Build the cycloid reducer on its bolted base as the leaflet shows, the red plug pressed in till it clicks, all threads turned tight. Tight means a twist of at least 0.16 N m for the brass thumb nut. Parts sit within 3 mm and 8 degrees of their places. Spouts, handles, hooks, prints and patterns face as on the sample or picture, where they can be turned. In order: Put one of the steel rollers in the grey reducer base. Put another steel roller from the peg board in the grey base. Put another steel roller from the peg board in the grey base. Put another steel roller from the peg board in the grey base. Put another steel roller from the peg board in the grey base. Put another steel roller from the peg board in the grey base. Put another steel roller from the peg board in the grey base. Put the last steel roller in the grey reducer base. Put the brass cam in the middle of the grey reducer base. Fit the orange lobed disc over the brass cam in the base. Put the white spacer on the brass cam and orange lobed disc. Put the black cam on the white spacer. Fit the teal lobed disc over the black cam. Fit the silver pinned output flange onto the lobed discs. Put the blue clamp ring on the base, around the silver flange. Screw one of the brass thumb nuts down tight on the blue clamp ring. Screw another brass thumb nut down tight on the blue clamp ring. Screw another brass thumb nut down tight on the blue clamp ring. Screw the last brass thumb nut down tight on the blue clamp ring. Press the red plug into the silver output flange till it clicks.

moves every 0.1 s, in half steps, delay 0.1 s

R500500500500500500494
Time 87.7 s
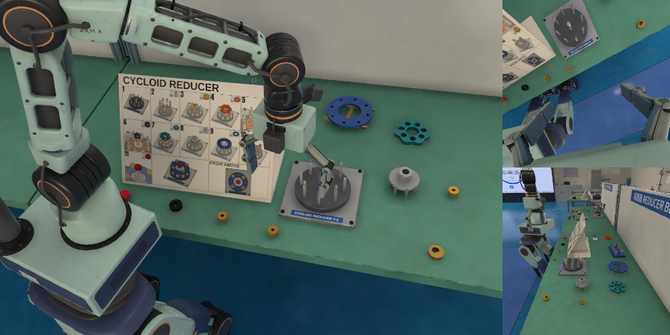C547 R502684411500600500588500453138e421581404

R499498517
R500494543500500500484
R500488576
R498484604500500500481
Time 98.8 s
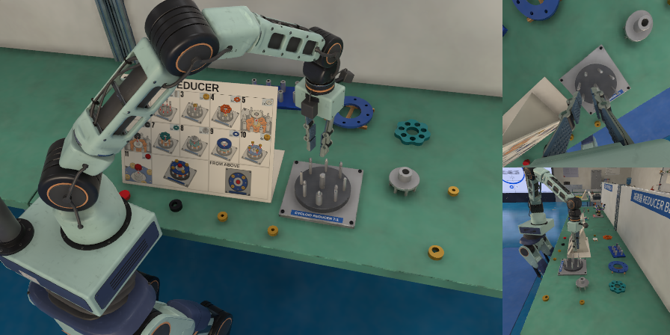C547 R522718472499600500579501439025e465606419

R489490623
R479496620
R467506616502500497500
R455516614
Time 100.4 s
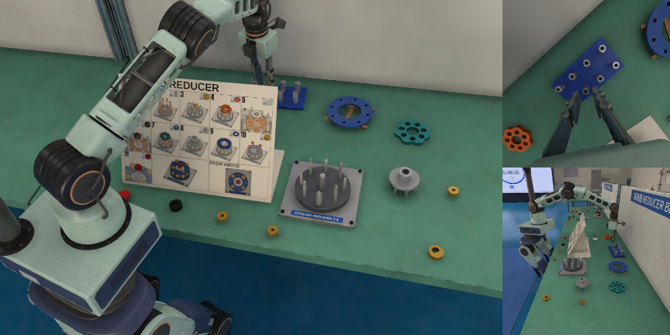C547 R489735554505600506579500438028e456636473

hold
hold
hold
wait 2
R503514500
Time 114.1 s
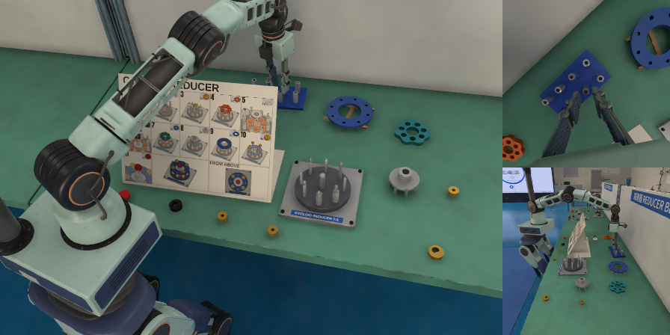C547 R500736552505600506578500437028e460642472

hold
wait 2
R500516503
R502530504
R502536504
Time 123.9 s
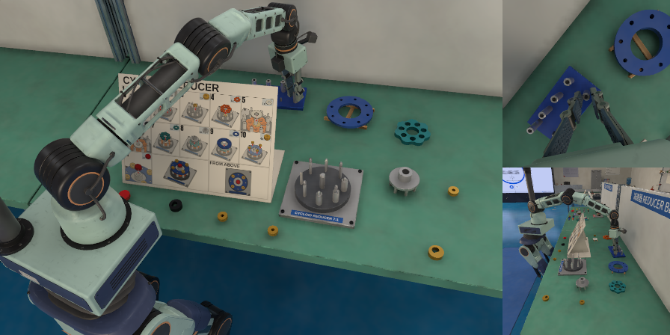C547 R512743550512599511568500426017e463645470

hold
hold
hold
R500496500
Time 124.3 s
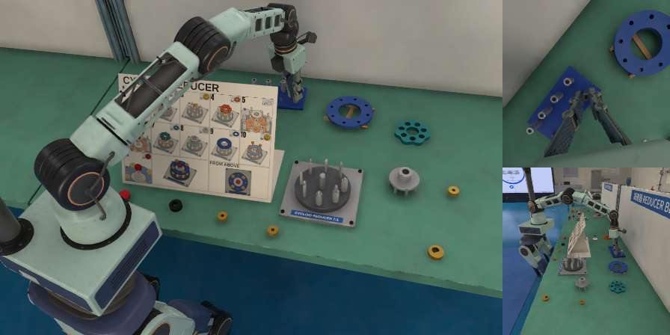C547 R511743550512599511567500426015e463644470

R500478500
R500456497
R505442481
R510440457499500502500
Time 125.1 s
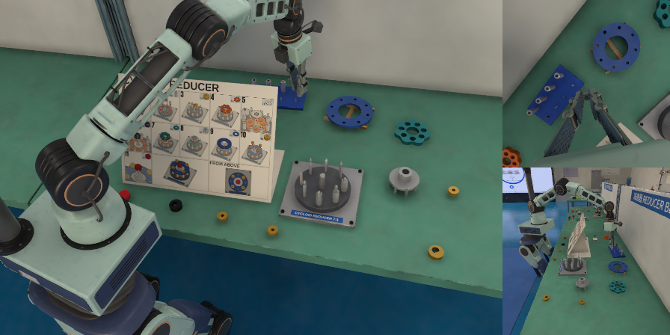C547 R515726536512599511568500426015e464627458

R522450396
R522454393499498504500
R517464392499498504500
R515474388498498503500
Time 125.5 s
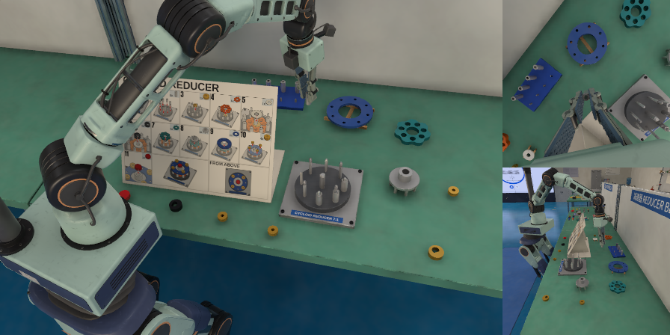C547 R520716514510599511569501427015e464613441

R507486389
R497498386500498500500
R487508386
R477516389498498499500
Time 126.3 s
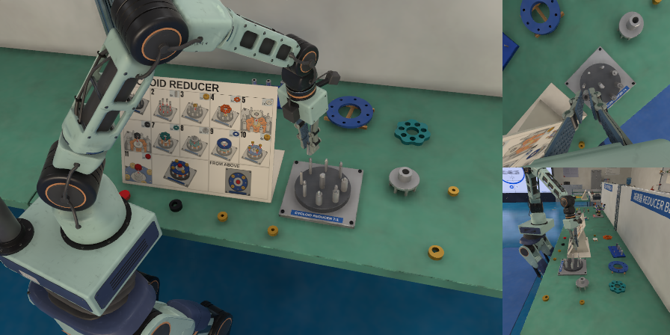C547 R516717466511599511570501429015e454596412

R483524447
R493524477
R498516493
R498506499
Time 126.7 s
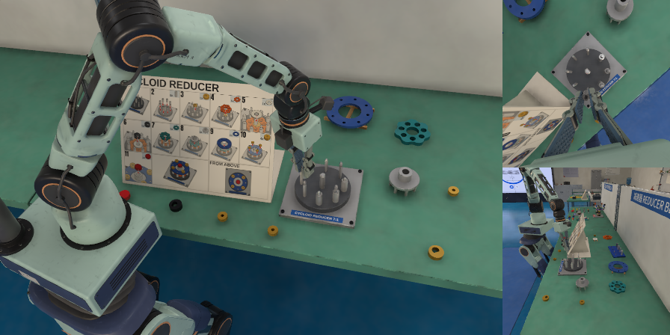C547 R512722453511599512570501429015e451594407

R500500500
hold
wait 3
R500510500
R501518498
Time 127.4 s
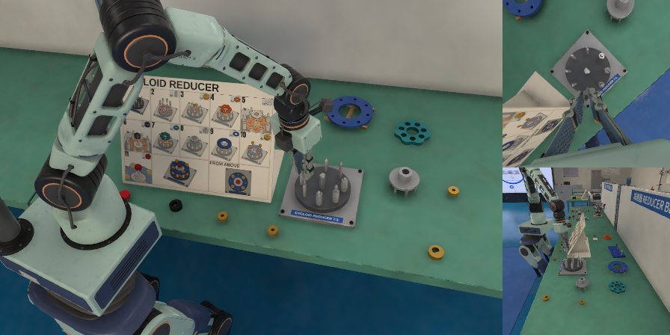C547 R512722453511599511570500429015e452594407

R501522498
R500518500
R499514502
R499510502
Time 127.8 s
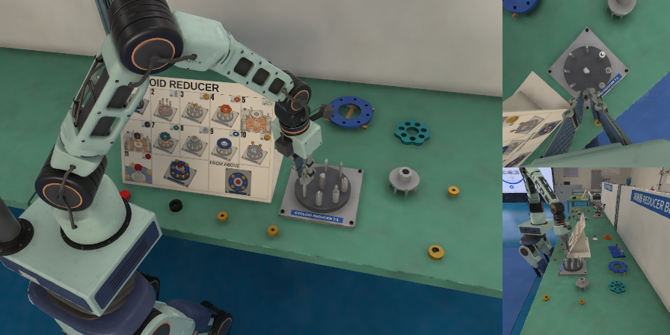C547 R512726453511599511570501429015e454596408

R501506498
R505504496
R504506498
R500504500
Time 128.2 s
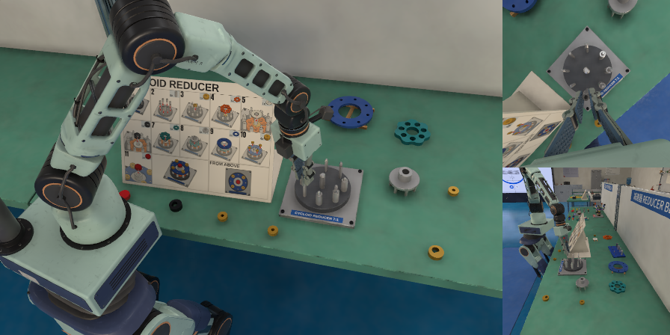C547 R512728453511599511570500429015e455596408

R500500500
hold
hold
R500516500
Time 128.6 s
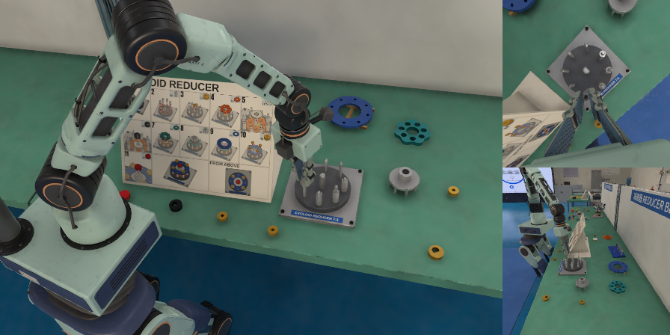C547 R512728453511599511570500429015e455596408

R500532500
R500544500
R500542500
R500532500
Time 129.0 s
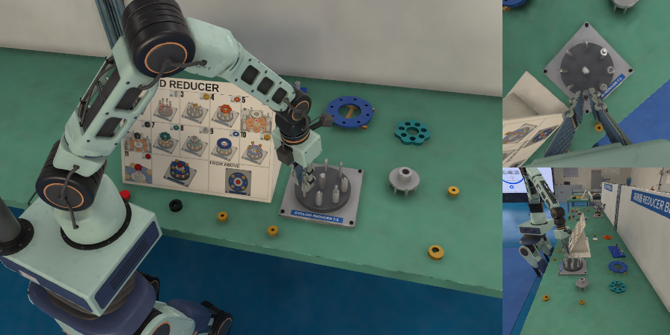C547 R512734453511599511570500429015e458599409

R500520500
hold
R500502500
hold
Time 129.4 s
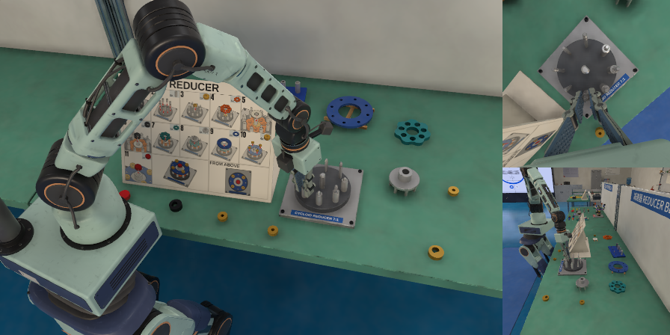C547 R512739453511599511570500429015e461601411

hold
R500502500500500500510
hold
hold
hold
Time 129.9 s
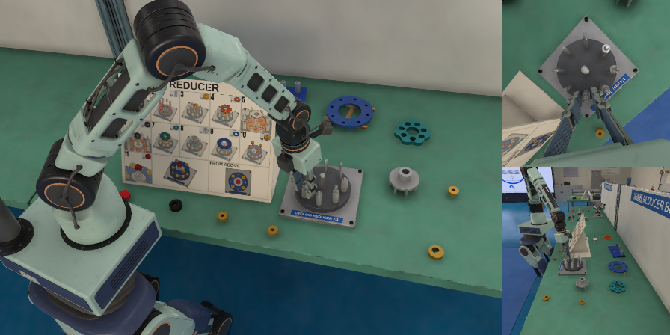C547 R512739453511599512570500429025e461601411

R500486500
R500460500
R500434503
R503416510
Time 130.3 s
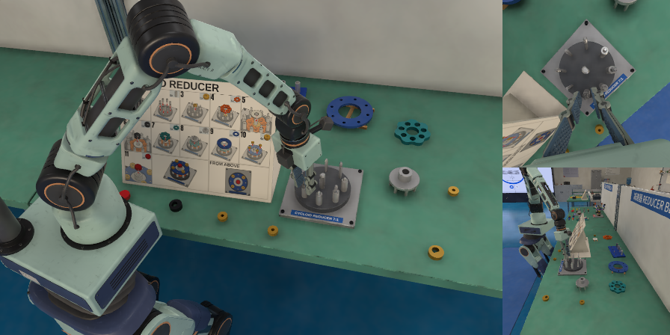C547 R512733453511599511570500429025e459600410

R510420533
R517438566499498502500e497498518
R524456597498498503500
R526462611499498504500
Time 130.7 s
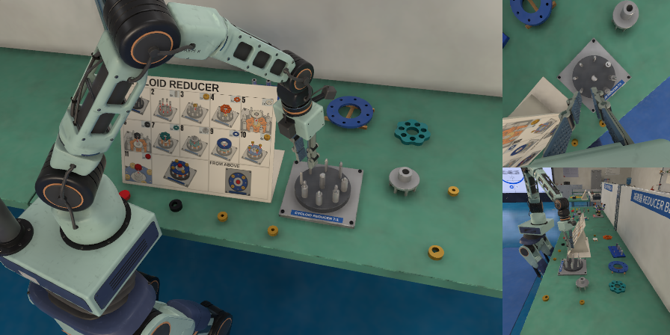C547 R515718463511599511571500429025e453595410

R522462615
R516466613499498502500
R507474616499498502503
R491486620
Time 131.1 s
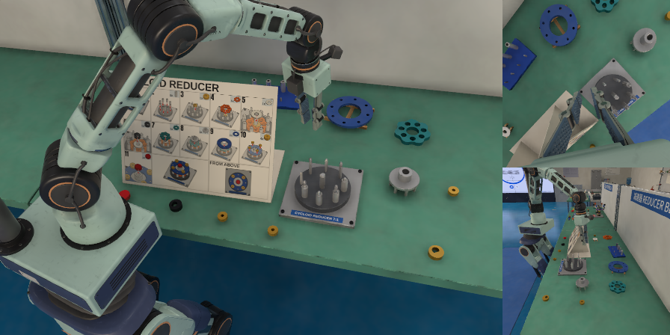C547 R519710488508599510572501430025e458600422

R475500617
R461516614
R452528609e500530566
R444534606502502497500e496530565
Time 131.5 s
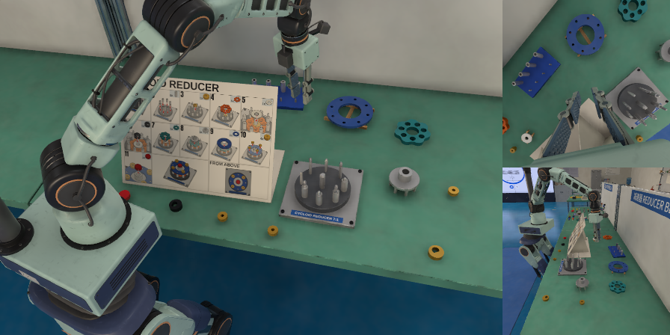C547 R513711513507599509572501430028e461607437

R442536602
R440536601502500497500
R439540602
R440540598502500497500
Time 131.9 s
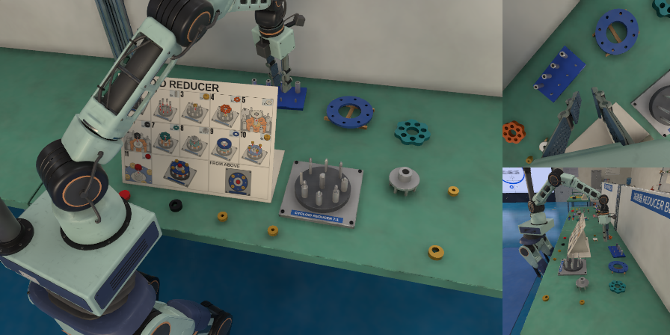C547 R500719535509599510571501430028e459615453

R439540599502502497500
R440538598
R441538596
R450534585
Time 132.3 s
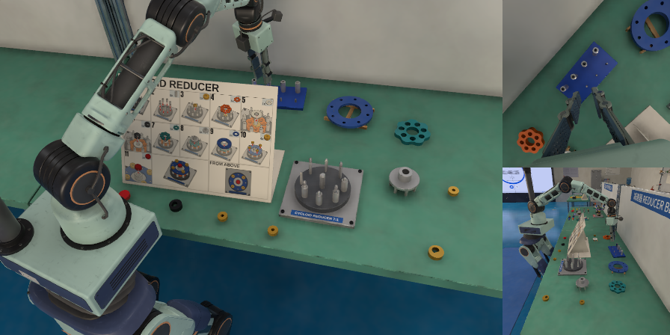C547 R486728556510599510571500429028e453626469

R459532567502500497500
R476532537
R492524514
R500512503502500501500
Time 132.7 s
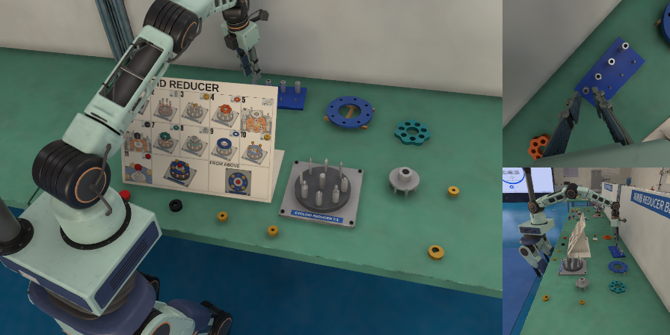C547 R479735568512599511571499429028e447637480

hold
hold
hold
hold
hold
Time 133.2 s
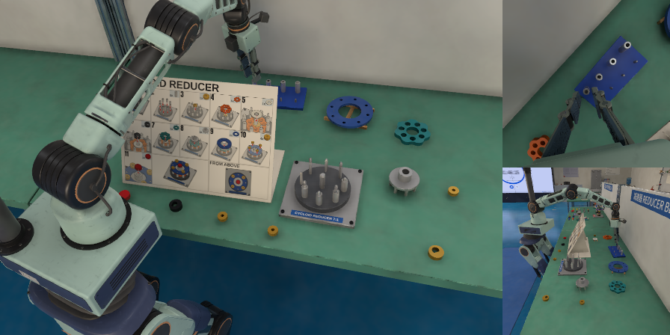C547 R479736568511599511571500429028e447638480

hold
R503514502
R506528505
R505536504
R502530501500500500495e508520503
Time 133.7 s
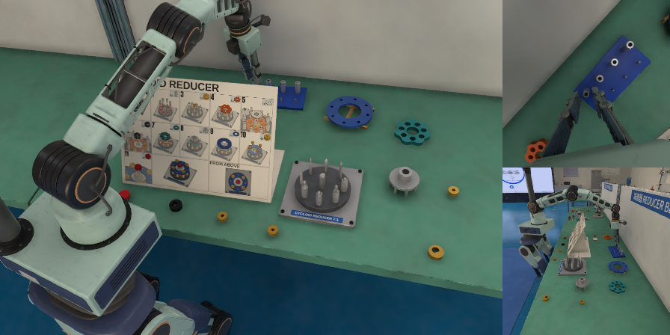C547 R480740568511599511571500429028e447641481

R500518500e506512499
R500508500500500500475e501504498
hold
hold
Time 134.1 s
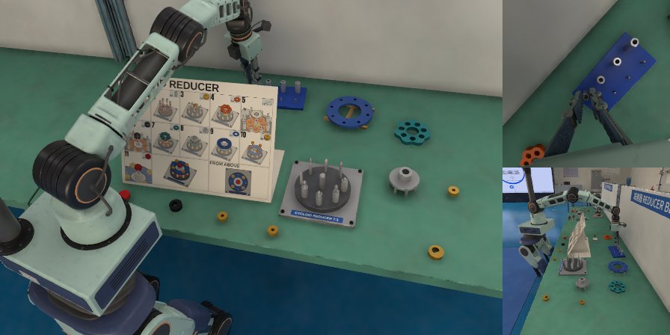C547 R480743568511599511571500429016e448644481

hold
hold
hold
R500496500
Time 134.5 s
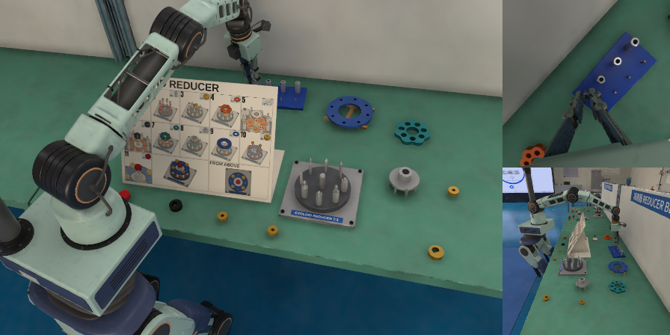C547 R480743569511599511571500429015e448644482

R500476500
R504452495
R515442474500502500500
R529446446500504500500
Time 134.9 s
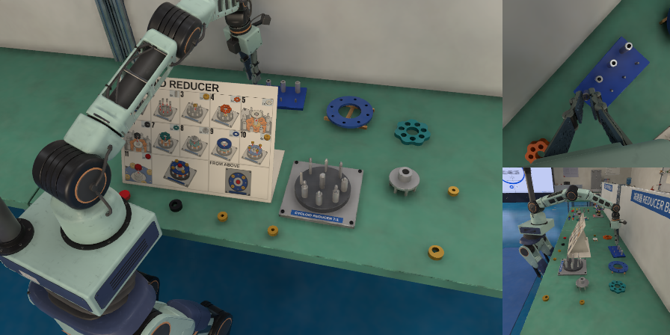C547 R480736568511599511571500429015e448641480

R544448420499508502500
R552452403498508503500
R556454397499508502500
R558454395499510502500e527440422
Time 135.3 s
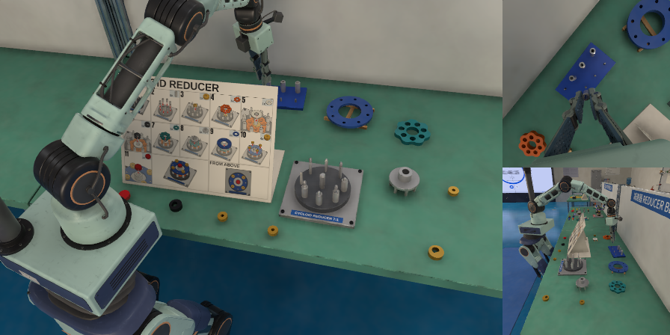C547 R490726550512599510567500426015e452625469

R555456399498510503500
R555458399498508503500
R555456399498508503500
R554456397499508502500
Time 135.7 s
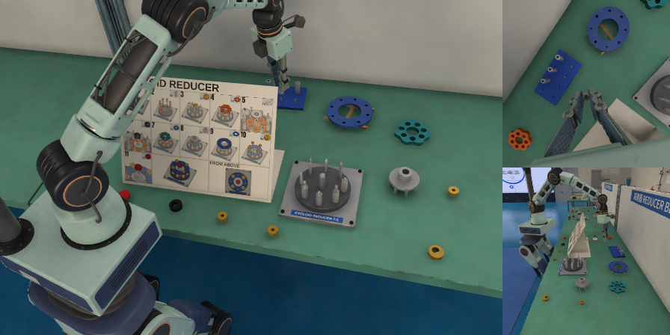C547 R503716528511599510562501421015e457613452

R552462396499508502500
R551466391499510502500
R544474387499510502500
R533488384497510500500
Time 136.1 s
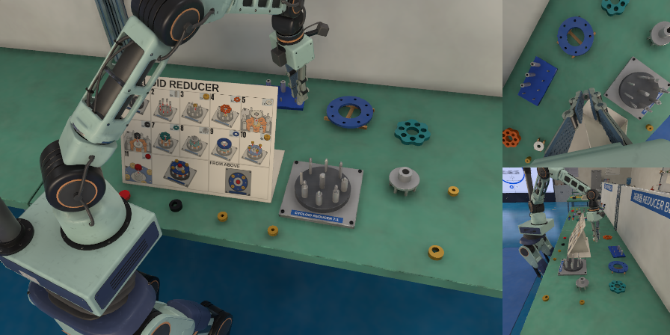C547 R514708505510599509556502417015e457604437

R516510384498510499500
R501528384498510499500e482470441
R482542388500510497500
R470550398500510497500
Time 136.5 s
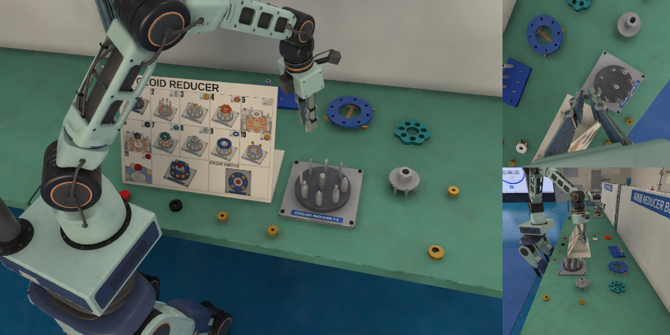C547 R517711480512599508550501413015e454597424

R468552420500508497500
R477548445498506499500
R489544471
R497536490
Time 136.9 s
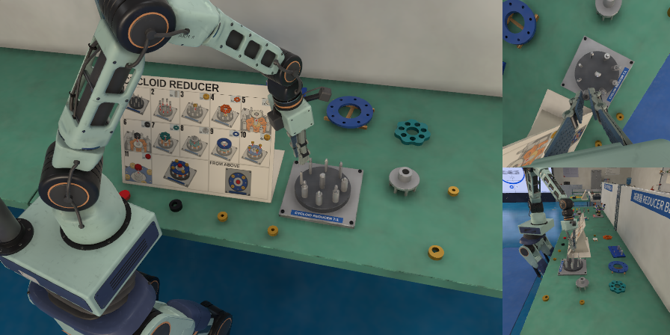C547 R511722464514599507545500411015e450593418

R498520499
hold
hold
R500500500
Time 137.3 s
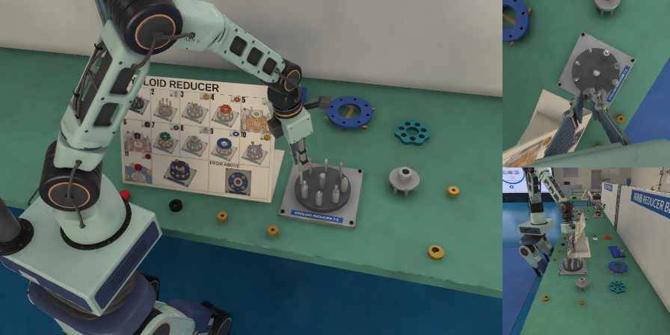C547 R511726464514599507545500411015e452595419

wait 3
R502508501
R502516501
R500524500
R500528500
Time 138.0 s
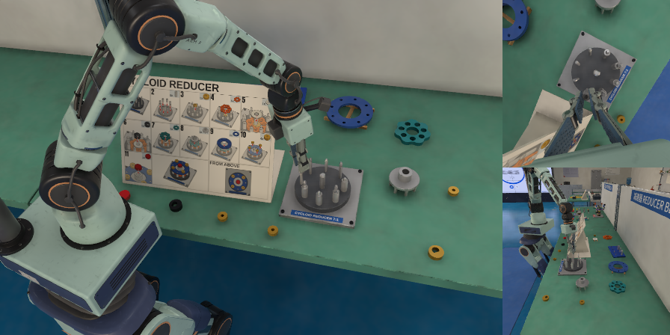C547 R511727464514599507545500411015e453596419

R500540500
R500548500
R500540500
R500524500
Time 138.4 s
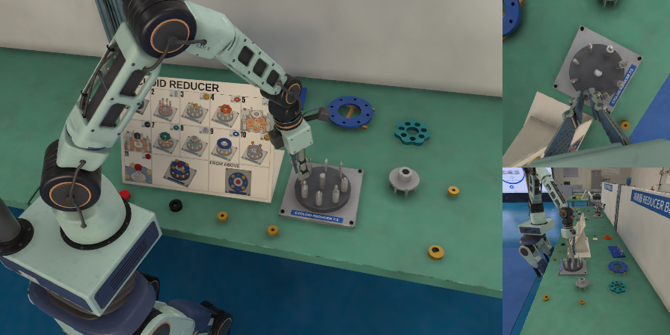C547 R511736464514599507545500411015e457600422

R500510500
hold
hold
R500500500
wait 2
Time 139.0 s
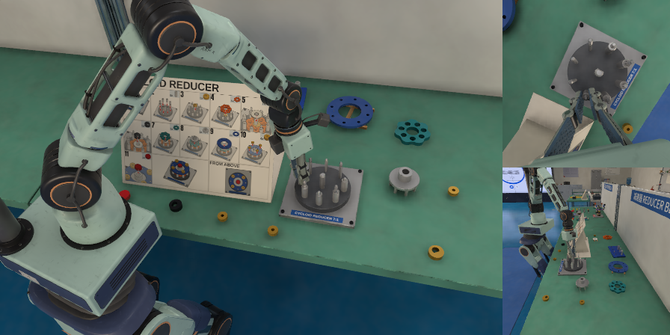C547 R511739464514599507545500411015e459601423

hold
R500500500500500500510
hold
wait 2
R500492500
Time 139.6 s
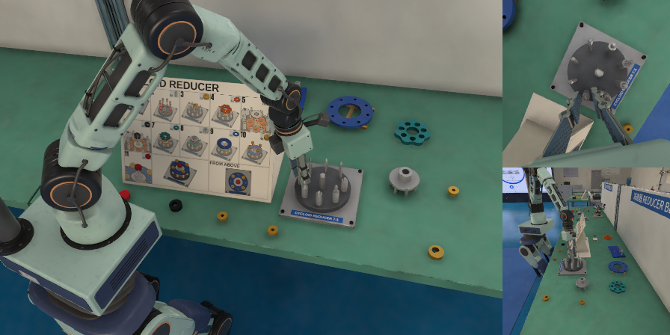C547 R511739464514599507545500411025e459601423

R500468500
R502442501
R504420505
R513416520
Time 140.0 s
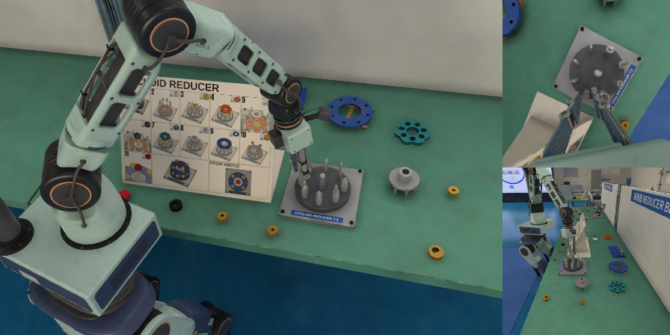C547 R511732464514599507545500411025e455598421

R527426551
R539446578500498503500
R543452599
R537458606500498503500
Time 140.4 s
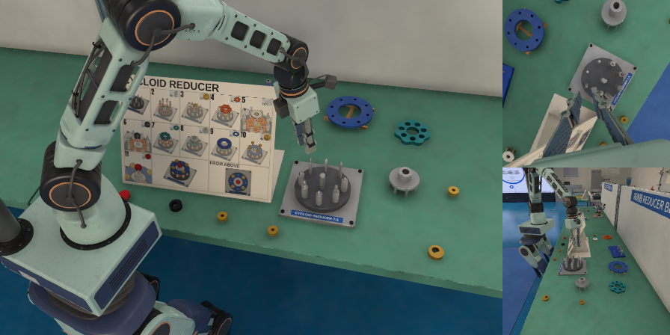C547 R516716473514599507546500411025e452596422

R519470613e529536550
R503488618501500498503
R484506619502500497500
R468522614504500495500
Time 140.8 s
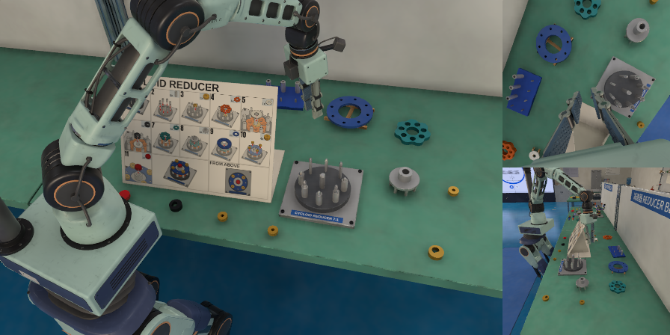C547 R520710498512599507546501411026e458603434

R458530611502500494500
R452536609502502494500
R448538607502502494500
R448540604502500494500
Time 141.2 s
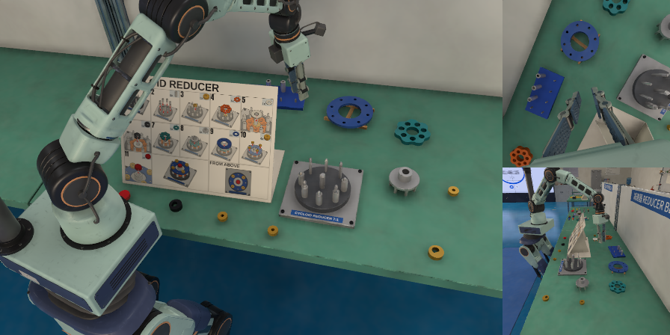C547 R512716522515599508546500411028e457610449

R450540601504500495500
R450540601504500495500
R448540604504500495500
R449538599e477564566
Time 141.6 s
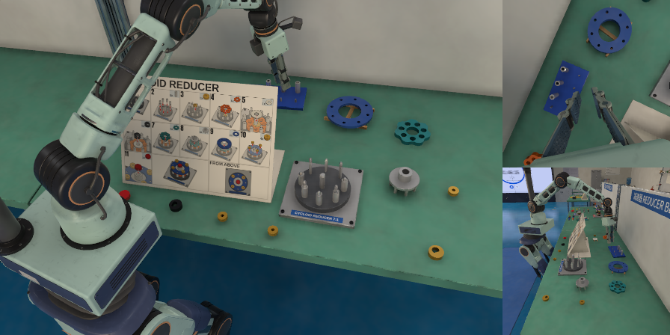C547 R501724544518598509546500411028e452620465

R452536592502502497500e477566560
R465534572502502497500
R479532544502500497500
R493528520
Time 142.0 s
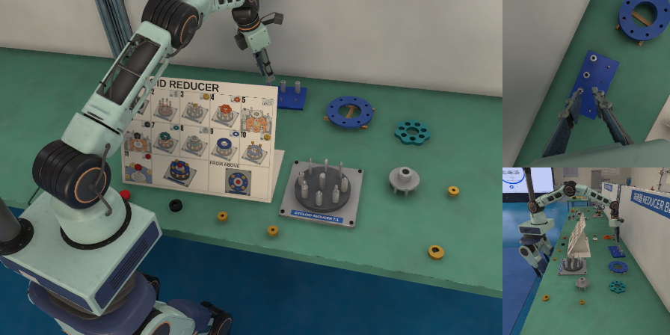C547 R490732563520597510545500410028e447634479

hold
R499502502
hold
hold
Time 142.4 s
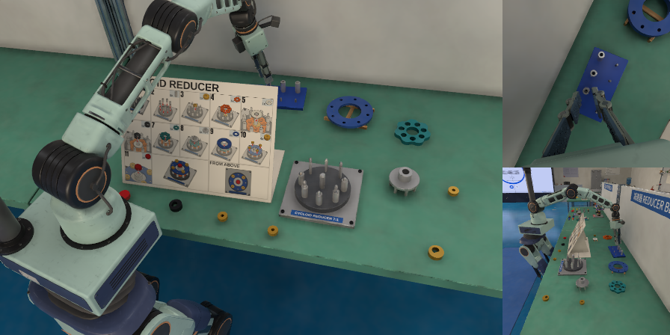C547 R489736566521597510545500411028e446638481

hold
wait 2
R506514502
R512528504
R509536505
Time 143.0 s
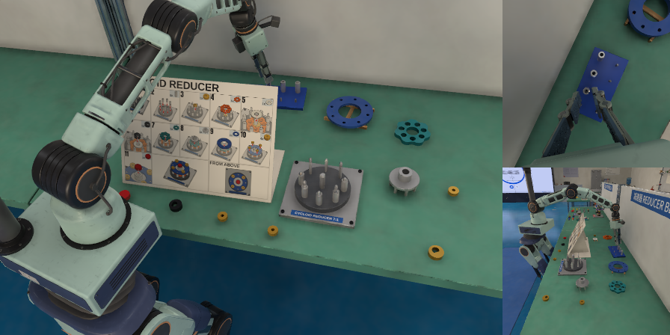C547 R490737566521597511545500411028e446638481

R503530502500500500495
R500518500
R500508500501500498473
R500502500
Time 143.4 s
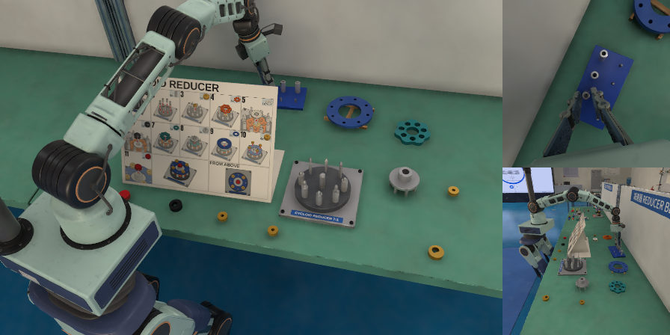C547 R491743566521597510545500411023e447643482

hold
hold
hold
hold
